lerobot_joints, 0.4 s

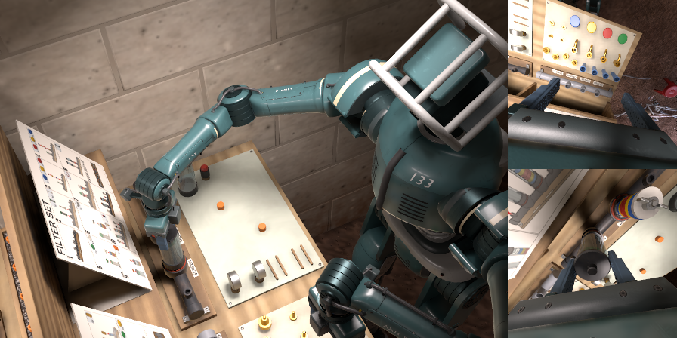R joints 68 42 -68 72 -108 91 65, 556 -305 202, 0 0 -100, -62 -78 0, 55. L joints 113 50 -94 111 109 -97 62, 406 199 413, 0 0 -100, 0 100 0, 110. Torso joints 489. Base. Camera 721 586 1530, -27 -57 -78, -88 48 -5
{"right_j1.pos": 67.9, "right_j2.pos": 41.8, "right_j3.pos": -68.1, "right_j4.pos": 71.7, "right_j5.pos": -107.7, "right_j6.pos": 90.9, "right_j7.pos": 64.9, "right_grip.pos": 50, "left_j1.pos": 112.6, "left_j2.pos": 49.6, "left_j3.pos": -93.8, "left_j4.pos": 110.9, "left_j5.pos": 108.5, "left_j6.pos": -97.3, "left_j7.pos": 62.0, "left_grip.pos": 100, "t1.pos": 488.9, "forward.pos": 0.0, "left.pos": 0.0, "turn_left.pos": 0.0}

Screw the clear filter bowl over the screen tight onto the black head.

{"right_j1.pos": 66.2, "right_j2.pos": 41.6, "right_j3.pos": -64.8, "right_j4.pos": 71.9, "right_j5.pos": -109.3, "right_j6.pos": 92.0, "right_j7.pos": 116.6, "right_grip.pos": 48, "left_j1.pos": 112.7, "left_j2.pos": 49.6, "left_j3.pos": -93.7, "left_j4.pos": 110.9, "left_j5.pos": 108.6, "left_j6.pos": -97.3, "left_j7.pos": 62.1, "left_grip.pos": 100, "t1.pos": 488.7, "forward.pos": 0.1, "left.pos": -0.1, "turn_left.pos": 0.0}
